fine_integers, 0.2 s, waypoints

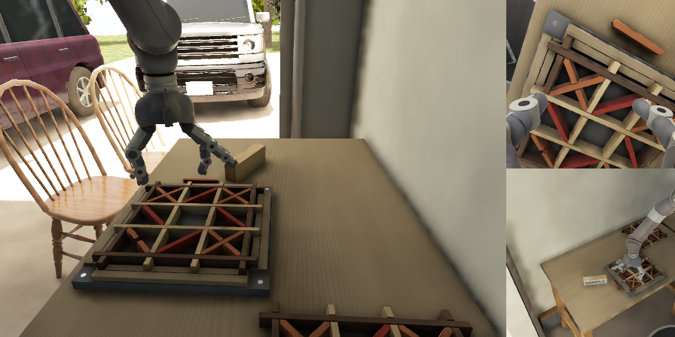R 464 -154 97, -1 2 -100, 96 -26 -1, 105, tips 0 -65 176, 30 123 159, 0 63 178, -30 125 157. Base. Camera 263 -755 396, 51 74 -44, 82 -58 -3
46444,-15403,9740,-24803,-18919,-116,10451,0,-6510,17623,3034,12302,15855,0,6270,17823,-3034,12484,15681,0,0,0

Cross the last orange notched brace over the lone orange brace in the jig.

49441,-13261,9741,-26202,-17079,-150,10568,0,-6591,17616,3034,12498,15666,0,6315,17819,-3034,12454,15709,-2,0,2
